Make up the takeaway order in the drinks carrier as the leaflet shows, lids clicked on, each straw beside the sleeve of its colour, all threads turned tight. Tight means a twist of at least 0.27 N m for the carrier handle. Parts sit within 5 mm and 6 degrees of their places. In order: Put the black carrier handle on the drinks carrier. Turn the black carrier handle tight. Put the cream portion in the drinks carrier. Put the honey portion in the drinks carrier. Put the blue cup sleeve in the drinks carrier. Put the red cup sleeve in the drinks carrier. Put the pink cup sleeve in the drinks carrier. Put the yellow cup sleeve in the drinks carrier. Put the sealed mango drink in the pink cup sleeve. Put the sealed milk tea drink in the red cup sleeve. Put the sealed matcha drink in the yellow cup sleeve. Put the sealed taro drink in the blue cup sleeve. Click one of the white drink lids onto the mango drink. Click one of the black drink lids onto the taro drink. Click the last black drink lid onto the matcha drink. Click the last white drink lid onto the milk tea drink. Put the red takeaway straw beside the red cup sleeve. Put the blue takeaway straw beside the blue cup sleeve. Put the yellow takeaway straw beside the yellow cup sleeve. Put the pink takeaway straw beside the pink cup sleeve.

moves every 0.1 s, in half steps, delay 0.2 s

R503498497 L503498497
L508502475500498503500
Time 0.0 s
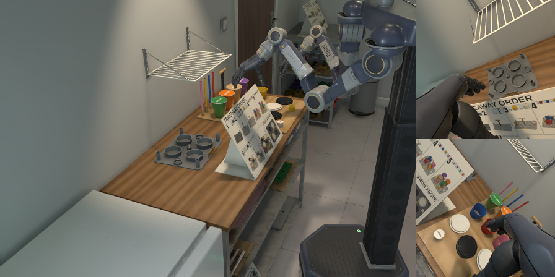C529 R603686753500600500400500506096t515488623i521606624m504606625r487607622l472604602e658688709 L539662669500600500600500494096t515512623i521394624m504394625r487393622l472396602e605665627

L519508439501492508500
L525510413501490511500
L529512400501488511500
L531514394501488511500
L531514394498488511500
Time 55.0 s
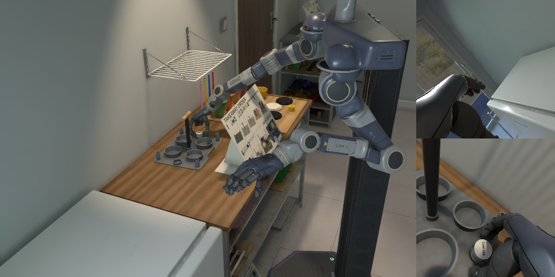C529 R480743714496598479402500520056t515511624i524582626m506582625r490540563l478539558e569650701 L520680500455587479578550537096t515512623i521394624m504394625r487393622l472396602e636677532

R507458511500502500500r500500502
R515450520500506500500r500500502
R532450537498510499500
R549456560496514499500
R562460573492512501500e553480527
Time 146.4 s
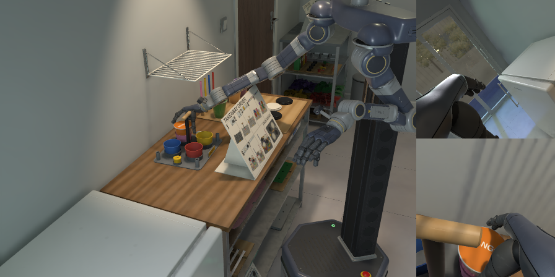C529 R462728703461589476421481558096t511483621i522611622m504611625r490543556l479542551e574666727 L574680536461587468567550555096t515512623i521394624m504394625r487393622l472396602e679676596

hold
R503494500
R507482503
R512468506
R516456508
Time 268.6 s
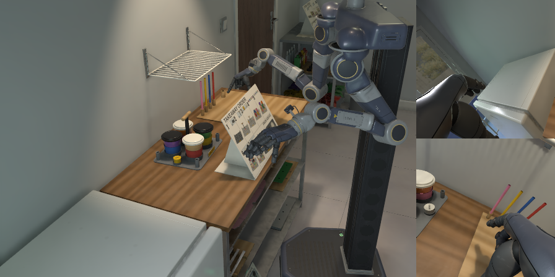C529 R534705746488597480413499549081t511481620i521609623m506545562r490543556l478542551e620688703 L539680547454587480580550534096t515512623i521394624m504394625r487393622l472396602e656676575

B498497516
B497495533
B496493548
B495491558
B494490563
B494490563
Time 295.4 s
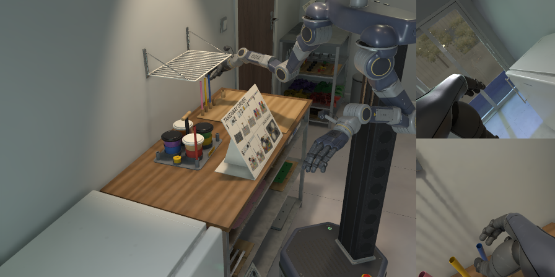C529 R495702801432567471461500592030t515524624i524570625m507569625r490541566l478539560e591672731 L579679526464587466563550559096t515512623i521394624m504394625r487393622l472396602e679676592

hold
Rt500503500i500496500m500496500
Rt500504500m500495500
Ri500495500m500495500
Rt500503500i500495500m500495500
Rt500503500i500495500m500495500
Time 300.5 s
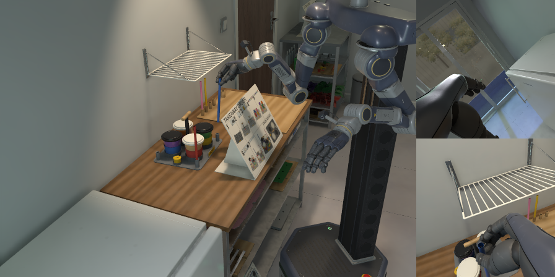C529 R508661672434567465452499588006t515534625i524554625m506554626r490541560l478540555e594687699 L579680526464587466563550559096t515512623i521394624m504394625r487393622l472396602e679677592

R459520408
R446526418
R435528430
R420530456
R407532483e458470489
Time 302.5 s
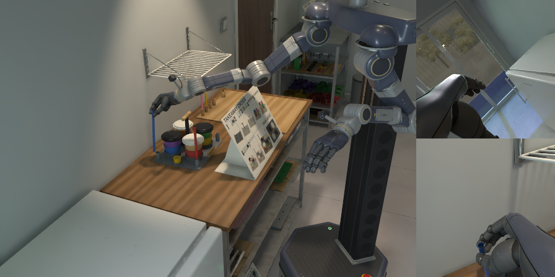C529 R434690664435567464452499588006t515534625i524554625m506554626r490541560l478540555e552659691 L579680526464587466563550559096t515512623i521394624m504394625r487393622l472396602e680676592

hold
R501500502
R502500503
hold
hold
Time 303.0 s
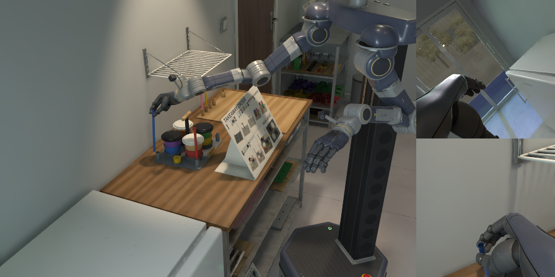C529 R434690665434567465452499588006t515534625i524554625m506554626r490541560l478540555e552659691 L579680526464587466563550559096t515512623i521394624m504394625r487393622l472396602e680676592

hold
R498496501508502490500
R496494500513502483500
R499498498510500489500
R503508501
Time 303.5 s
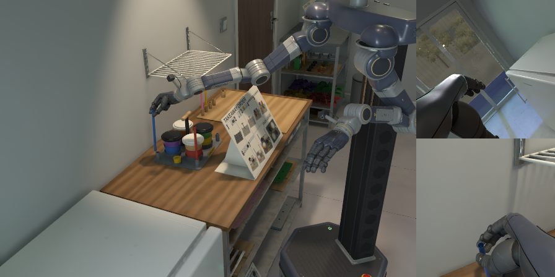C529 R433690665437571468453498588006t515534625i524554625m506554626r490541560l478540555e551658690 L579680526464587466563550559096t515512623i521394624m504394625r487393622l472396602e680676592

hold
hold
hold
hold
R502498499
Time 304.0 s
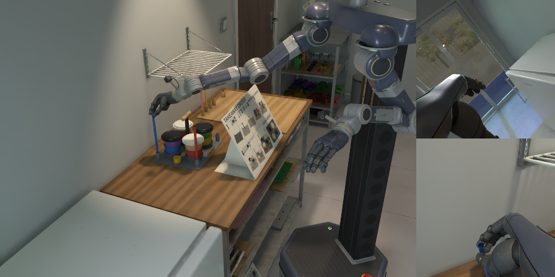C529 R433691665440574470453497588006t515534625i524554625m506554626r490541560l478540555e549655689 L579680526464587466563550559096t515512623i521394624m504394625r487393622l472396602e680676592

hold
R502500499
R504502500
R504508500
R503518501
R503518501
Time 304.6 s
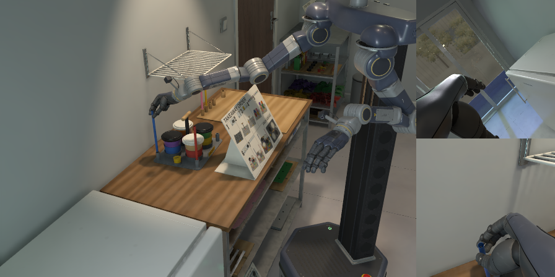C529 R433691665440574470453497588006t515534625i524554625m506554626r490541560l478540555e549655688 L579680526464587466563550559096t515512623i521394624m504394625r487393622l472396602e680676592

hold
R503500501
hold
hold
hold
hold
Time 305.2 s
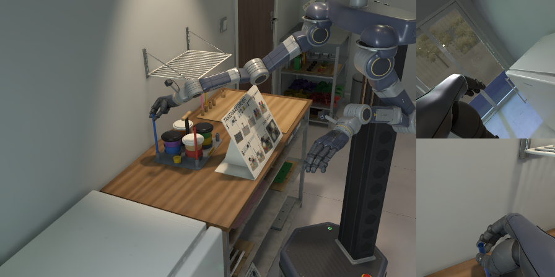C529 R433695665440574470453497588006t515534625i524554625m506554626r490541560l478540555e550655687 L579680526464587466563550559096t515512623i521394624m504394625r487393622l472396602e680676592

R503496501
hold
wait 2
R503516501
R503534501
R503538501
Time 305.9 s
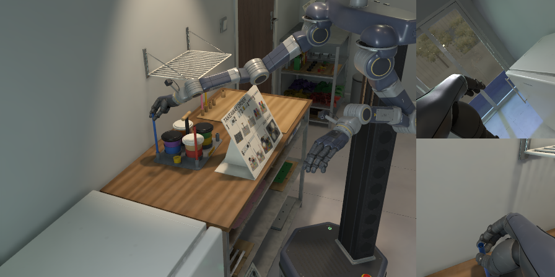C529 R433695665440574470453497588006t515534625i524554625m506554626r490541560l478540555e550655688 L579680526464587466563550559096t515512623i521394624m504394625r487393622l472396602e680676592

R503530501
R504516500
hold
R503498501499500498500
hold
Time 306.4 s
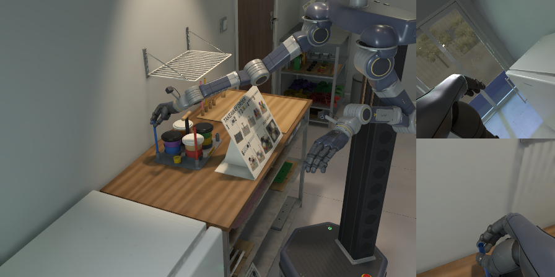C529 R433703665440574470453497588006t515534625i524554625m506554626r490541560l478540555e550656685 L579680526464587466563550559096t515512623i521394624m504394625r487393622l472396602e680676592

hold
Rt499504499i500499500
Rt500501500m500499500
Rt500499500i500501500m500501500
Rt500498500i500502500m500502500
Rt500497500i500504500m500504500
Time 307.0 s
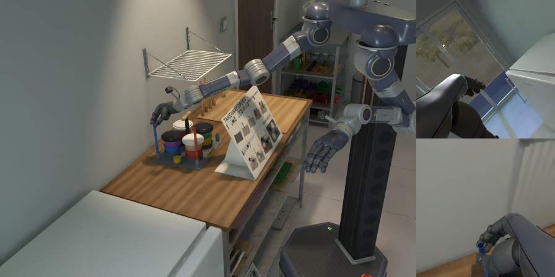C529 R433703665440574470453498588006t515533625i524554626m506555626r490541560l478540555e549655685 L579680526464587466563550559096t515512623i521394624m504394625r487393622l472396602e680676592

Rt500496500i500505500m500505500
Rt500490500i500513500m500513500r500500502l500500502
Rt500494500r500499504l501499503
Rr500499505
Rr500499503l501499502
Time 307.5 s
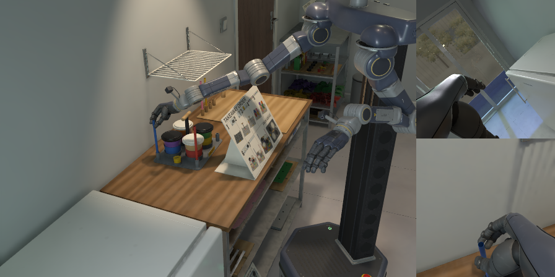C529 R433703665440574470453498588024t515525625i524564625m506565626r490541561l478540556e549655685 L579680526464587466563550559096t515512623i521394624m504394625r487393622l472396602e680676592

Rr500500502l500500502
hold
R504496502m500500499
R510484505
R517472508
R528460511e516522537
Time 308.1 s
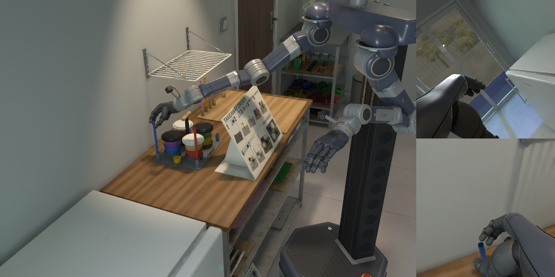C529 R434702665440574470453498588030t515524625i524569625m506569625r490540566l479539559e550655685 L579680526464587466563550559096t515512623i521394624m504394625r487393622l472396602e680676592

R541452512501498502500
R566460508
R589474503
R601488507499498503500
R601496517499496503500e581558534
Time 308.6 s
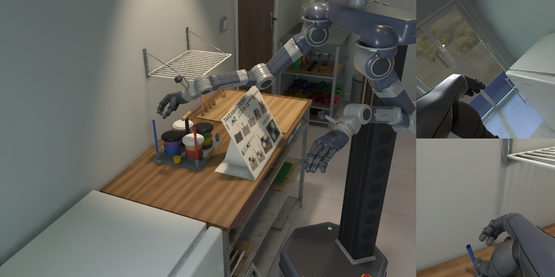C529 R446692667440574470452497588030t515524625i524569625m506569625r490540566l479539559e557664696 L579680526464587466563550559096t515512623i521394624m504394625r487393622l472396602e680676592

R590502538498490501500
R578504560497484499500
R565504577496484500500
R556502585496484500500
R554500586496484500500
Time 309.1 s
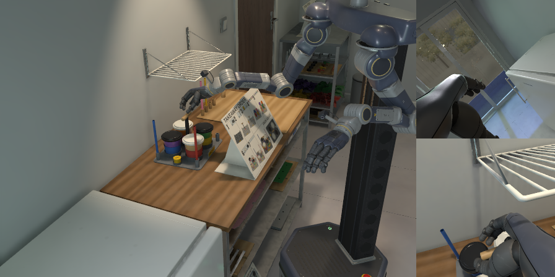C529 R471691678442573463445498583030t515524625i524569625m506569625r490540566l479539559e580680705 L579680526464587466563550559096t515512623i521394624m504394625r487393622l472396602e680676592

R555502588496488500500e572520502
R560504585497492502500e569516490
R564504580498492504500
R565504577498494504500
R565506577498498504500
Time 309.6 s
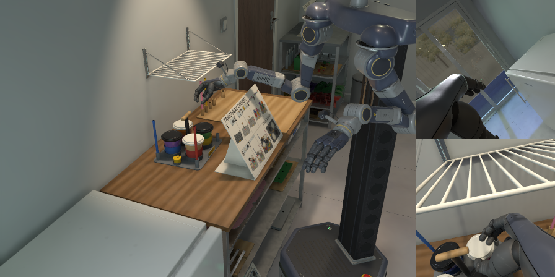C529 R486692701446570454435500576030t515524625i524569625m506569625r490540566l479539559e602687705 L579679526464587466563550559096t515512623i521394624m504394625r487393622l472396602e679676592

R563504581498498504500
R558502584
R549502590498498501500
R541502592498500501500
R530498597499500503500
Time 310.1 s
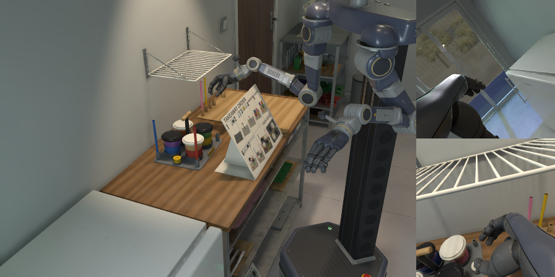C529 R503693724444567451434500575030t515524625i524569625m506569625r490540566l479539559e613689696 L579680526464587466563550559096t515512623i521394624m504394625r487393622l472396602e679676592

R520494600
R509492601
R499492600
R492492600
R486492598
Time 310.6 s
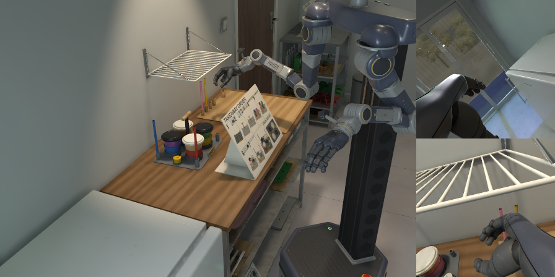C529 R508692752444566450433499575030t515524625i524569625m506569625r490540566l479539559e611687708 L579680526464587466563550559096t515512623i521394624m504394625r487393622l472396602e679676592

R481492597502500499500
R475492596
R469496593502500499500
R464504586
R461514567502498499500
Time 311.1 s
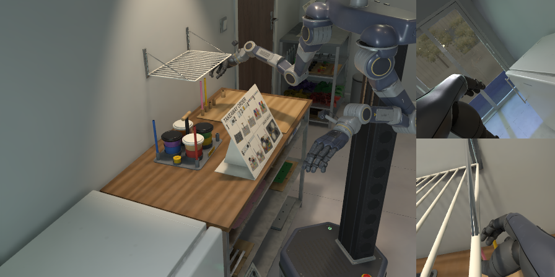C529 R502690780445566450433500574030t515524625i524569625m506569625r490540566l479539559e602676729 L579679526464587466563550559096t515512623i521394624m504394625r487393622l472396602e679676592

R464524541
R480518517
hold
hold
R503498498
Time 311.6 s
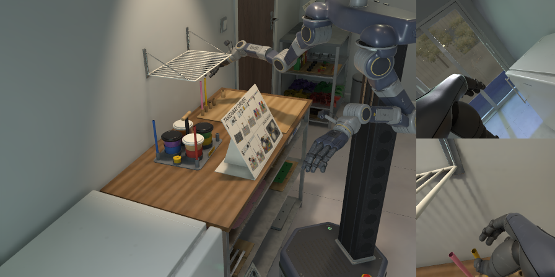C529 R493694793446567449432500573030t515524625i524569625m506569625r490540566l479539559e590662741 L579680526464587466563550559096t515512623i521394624m504394625r487393622l472396602e679676592

hold
R498502497
R491520489
R484534482500498500500
R483534480
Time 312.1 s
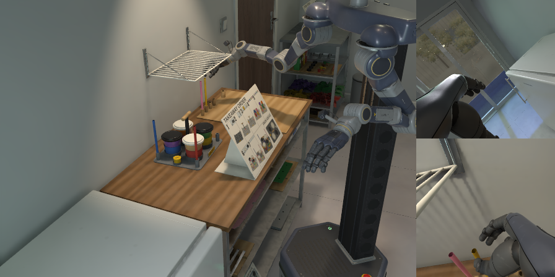C529 R493695793446567450432500573030t515524625i524569625m506569625r490540566l479539559e590663741 L579679526464587466563550559096t515512623i521394624m504394625r487393622l472396602e679676592

R487524487
R496512493
hold
hold
R503498498
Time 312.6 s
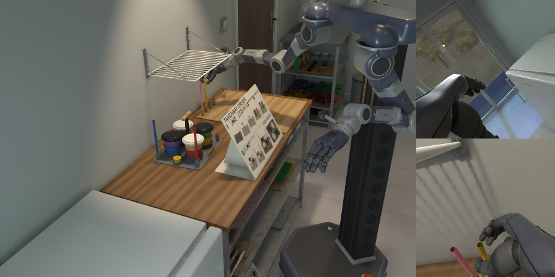C529 R489702789446567449431500573030t515524625i524569625m506569625r490540566l479539559e586663739 L579680526464587466563550559096t515512623i521394624m504394625r487393622l472396602e679676592

hold
R502498496
R501498494
hold
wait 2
Rt500507500i499495500m500496500
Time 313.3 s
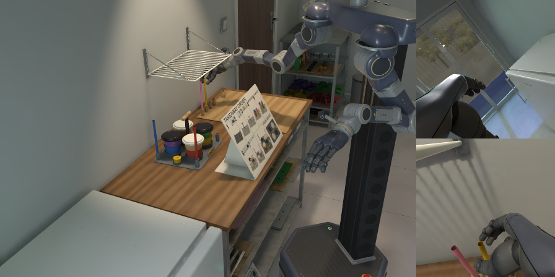C529 R489703789446567449431500573030t515524625i524569625m506569625r490540566l479539559e587663739 L579679526464587466563550559096t515512623i521394624m504394625r487393622l472396602e679676592

hold
Ri500495500m500496500
Rt500505500i500495500m500496500
Rt500505500i500495500m500496500
Rt500505500i500494500m500496500
Rt500506500i500494500m500495501
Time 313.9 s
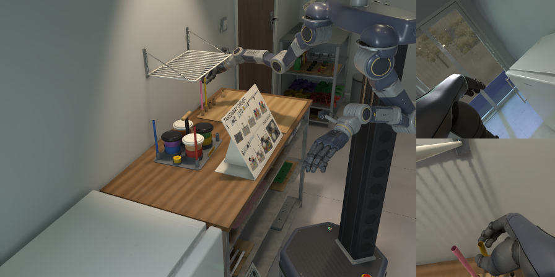C529 R489703789446567449431500573016t515532625i524562626m506564625r490540566l479539559e587663739 L579679526464587466563550559096t515512623i521394624m504394625r487393622l472396602e679676592

Rt500506500i500494500m500496501
Rt500506500i500494500m500495500
Rt500504498i500498499m500498499
Rt500507497i499497498m500498498r500500498l500500498
Rr500500497
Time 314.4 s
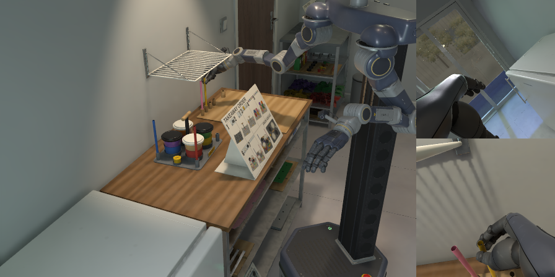C529 R489703789446567449431500573006t515536626i524556627m506559626r490540566l479539559e587663739 L579679526464587466563550559096t515512623i521394624m504394625r487393622l472396602e679676592

Ri499498499l501500497
Rr500500497l501501498
R503484498
R503464498
R503450498m500497499r500501499l500500499
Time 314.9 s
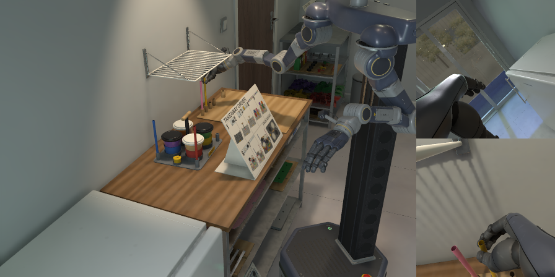C529 R489702789446567449431500573005t515537625i524556625m506559625r490540562l479540556e587663739 L579679526464587466563550559096t515512623i521394624m504394625r487393622l472396602e679676592

R502446499e512494511
R502458499
R503478498
R503494498
hold
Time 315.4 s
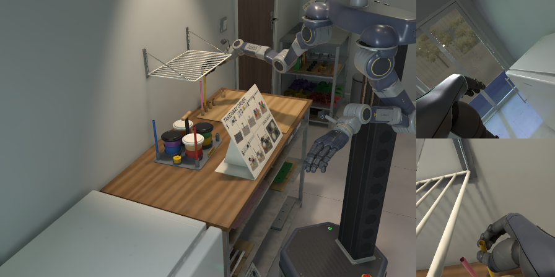C529 R489691789446567449431500573005t515538625i524556625m507560625r490541561l479540555e589663740 L579680526464587466563550559096t515512623i521394624m504394625r487393622l472396602e679676592

hold
hold
Re512492511
R502498499e520486521
Re520486521
Re519486519
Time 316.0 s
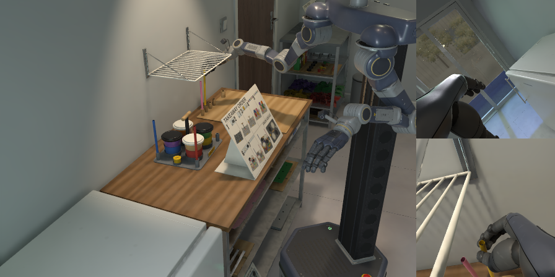C529 R489691789446567449431500572005t515538625i524556625m507560625r490541561l479540555e590662741 L579679526464587466563550559096t515512623i521394624m504394625r487393622l472396602e679676592

Re518484517
Re514484515
hold
hold
R503498498
